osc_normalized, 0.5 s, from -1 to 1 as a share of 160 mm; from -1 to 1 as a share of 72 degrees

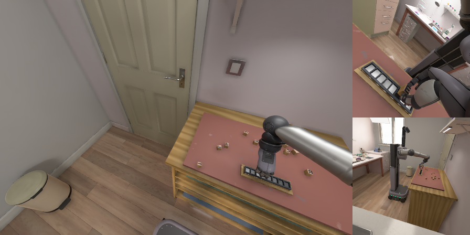R 447 -211 936, 17 -17 -97, -98 1 -18, 9, tips 12 23 104, 13 53 106, 6 36 61, -8 34 55. Base. Head 23 45. Camera 126 30 1437, 65 28 -71, 40 -92 0

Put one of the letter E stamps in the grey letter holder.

[0.013, 0.016, -0.111, -0.013, 0.032, -0.012, 0.83, 0.000, 0.000, 0.000, 0.000, 0.000, 0.000, 0.000, 0.000, 0.000, 0.000, 0.000, 0.000, 0.000, 0.000, 0.000, 0.000, 0.000]
